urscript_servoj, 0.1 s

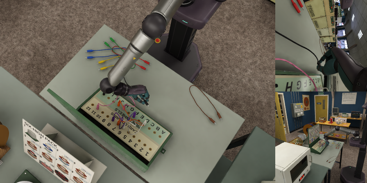R joints -8 77 -20 54 -119 -97 -17, 588 151 911, 14 64 -75, -95 31 9, 1, tips 15 36 125, 16 60 126, 7 44 66, -10 42 59, -21 40 54. Torso joints 790. Base. Camera 912 357 2192, -25 -20 -95, -60 80 -1
servoj([-0.1437, 1.3465, -0.3419, 0.9454, -2.0746, -1.6998, -0.3006])
rq_move(251)
set_thumb([0.015, 0.036, 0.125])
set_index([0.016, 0.060, 0.126])
set_middle([0.007, 0.044, 0.066])
set_ring([-0.010, 0.042, 0.059])
set_little([-0.021, 0.040, 0.054])
set_torso([0.790])
set_base([0.000, 0.000, 0.0000])

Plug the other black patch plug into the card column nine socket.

servoj([-0.0970, 1.2420, -0.3313, 1.0916, -1.9567, -1.6267, -0.0189])
rq_move(255)
set_thumb([0.015, 0.041, 0.123])
set_index([0.016, 0.055, 0.125])
set_middle([0.006, 0.044, 0.067])
set_little([-0.021, 0.041, 0.054])
set_base([0.000, 0.000, 0.0002])
